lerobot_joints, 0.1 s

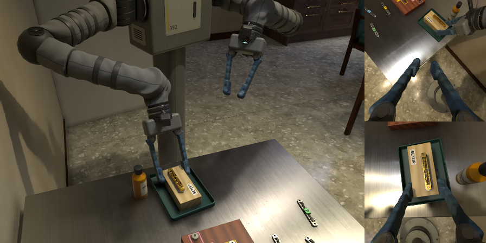R joints 83 71 -101 115 -151 73 51, 558 -395 29, 50 -12 -86, -23 -97 0, 59. L joints 78 9 -67 94 100 -95 -140, 540 -154 198, 22 -50 -84, -92 -39 -1, 26. Camera 1074 -766 623, -66 51 -55, 62 79 0
{"right_j1.pos": 82.8, "right_j2.pos": 70.5, "right_j3.pos": -100.5, "right_j4.pos": 115.5, "right_j5.pos": -150.6, "right_j6.pos": 73.1, "right_j7.pos": 50.8, "right_grip.pos": 47, "left_j1.pos": 78.3, "left_j2.pos": 9.3, "left_j3.pos": -67.3, "left_j4.pos": 93.5, "left_j5.pos": 100.1, "left_j6.pos": -94.6, "left_j7.pos": -139.9, "left_grip.pos": 21}

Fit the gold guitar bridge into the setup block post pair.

{"right_j1.pos": 82.7, "right_j2.pos": 70.5, "right_j3.pos": -100.5, "right_j4.pos": 115.4, "right_j5.pos": -150.6, "right_j6.pos": 73.0, "right_j7.pos": 50.9, "right_grip.pos": 61, "left_j1.pos": 78.3, "left_j2.pos": 9.3, "left_j3.pos": -67.3, "left_j4.pos": 93.5, "left_j5.pos": 100.1, "left_j6.pos": -94.6, "left_j7.pos": -139.9, "left_grip.pos": 21}
